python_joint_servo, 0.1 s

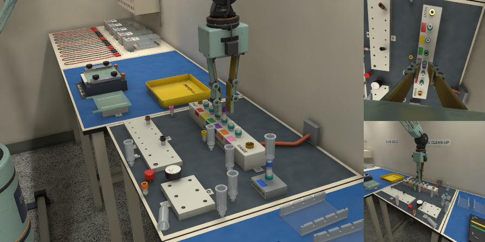R joints 16 33 96 0 52 74, 779 -211 114, -1 0 -100, 100 1 -1, 25. Torso joints 21. Base. Camera 307 -1204 600, 29 85 -44, 93 -35 -7
arm.servo_j([0.274, 0.570, 1.680, -0.004, 0.905, 1.292])
arm.gripper.move(0.025)
torso.move(0.021)
base.move(0.000, 0.000, 0.000)

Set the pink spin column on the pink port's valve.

arm.servo_j([0.272, 0.560, 1.677, -0.004, 0.917, 1.294])
